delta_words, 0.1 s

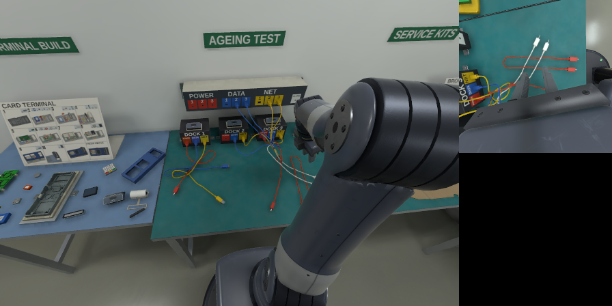R 297 484 438, 33 94 8, 25 -1 -97, 29. Base. Head -6 47. Camera 654, 0 73 68, 100 0 0

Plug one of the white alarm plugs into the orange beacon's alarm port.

R right 35 down 30 near 24 cw 15
